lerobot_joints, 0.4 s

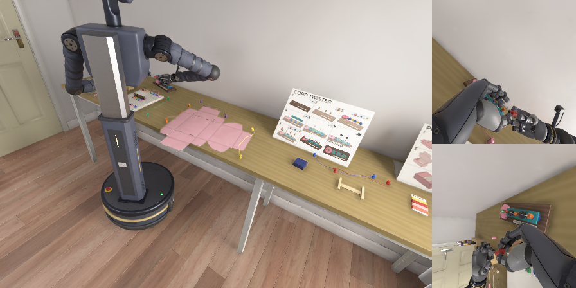R joints 40 58 -77 111 45 -4 133, 481 -78 126, 9 100 0, 77 -6 -63, 9, tips 15 35 124, 24 59 126, 6 59 125, -10 41 61, -21 40 56. L joints 9 26 -33 97 116 -25 0, 489 -2 134, -8 -100 0, -100 8 0, 22, tips 15 -28 124, 24 -65 125, 7 -65 125, -10 -40 66, -22 -39 60. Torso joints 731. Base. Camera -1143 -526 723, 81 -2 -59, 3 -100 8
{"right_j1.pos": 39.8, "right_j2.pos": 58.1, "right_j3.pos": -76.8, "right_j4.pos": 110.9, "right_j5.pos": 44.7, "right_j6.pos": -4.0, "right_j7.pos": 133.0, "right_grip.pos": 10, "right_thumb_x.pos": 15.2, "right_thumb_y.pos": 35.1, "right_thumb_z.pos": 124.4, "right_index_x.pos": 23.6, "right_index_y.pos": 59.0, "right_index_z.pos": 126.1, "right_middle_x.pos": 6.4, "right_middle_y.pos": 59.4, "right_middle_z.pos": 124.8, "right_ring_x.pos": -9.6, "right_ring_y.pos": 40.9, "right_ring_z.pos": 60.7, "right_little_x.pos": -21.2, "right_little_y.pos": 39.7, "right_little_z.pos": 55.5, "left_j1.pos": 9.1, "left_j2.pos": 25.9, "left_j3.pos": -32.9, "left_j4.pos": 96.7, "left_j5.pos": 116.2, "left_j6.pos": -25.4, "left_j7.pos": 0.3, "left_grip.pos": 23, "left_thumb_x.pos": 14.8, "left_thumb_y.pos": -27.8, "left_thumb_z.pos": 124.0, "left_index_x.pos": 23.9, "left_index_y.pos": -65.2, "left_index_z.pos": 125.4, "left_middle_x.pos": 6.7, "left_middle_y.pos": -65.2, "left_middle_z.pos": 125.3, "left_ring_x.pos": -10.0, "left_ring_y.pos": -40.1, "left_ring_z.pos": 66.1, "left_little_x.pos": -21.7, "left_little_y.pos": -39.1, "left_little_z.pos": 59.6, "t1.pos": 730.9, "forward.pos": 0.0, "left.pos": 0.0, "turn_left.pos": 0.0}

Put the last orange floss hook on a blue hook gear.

{"right_j1.pos": 39.8, "right_j2.pos": 58.1, "right_j3.pos": -76.8, "right_j4.pos": 110.9, "right_j5.pos": 44.7, "right_j6.pos": -4.0, "right_j7.pos": 133.0, "right_grip.pos": 0, "right_thumb_x.pos": 15.3, "right_thumb_y.pos": 39.1, "right_thumb_z.pos": 123.7, "right_index_x.pos": 23.2, "right_index_y.pos": 55.3, "right_index_z.pos": 124.8, "right_middle_x.pos": 6.3, "right_middle_y.pos": 58.4, "right_middle_z.pos": 124.6, "right_ring_x.pos": -9.7, "right_ring_y.pos": 40.6, "right_ring_z.pos": 60.8, "right_little_x.pos": -20.5, "right_little_y.pos": 39.6, "right_little_z.pos": 56.3, "left_j1.pos": 9.4, "left_j2.pos": 27.1, "left_j3.pos": -32.7, "left_j4.pos": 97.8, "left_j5.pos": 116.2, "left_j6.pos": -25.3, "left_j7.pos": 1.6, "left_grip.pos": 23, "left_thumb_x.pos": 14.6, "left_thumb_y.pos": -27.8, "left_thumb_z.pos": 124.0, "left_index_x.pos": 23.9, "left_index_y.pos": -65.2, "left_index_z.pos": 125.4, "left_middle_x.pos": 6.7, "left_middle_y.pos": -65.3, "left_middle_z.pos": 125.3, "left_ring_x.pos": -10.0, "left_ring_y.pos": -40.5, "left_ring_z.pos": 65.5, "left_little_x.pos": -21.4, "left_little_y.pos": -39.2, "left_little_z.pos": 59.6, "t1.pos": 730.9, "forward.pos": 0.0, "left.pos": 0.0, "turn_left.pos": 0.0}
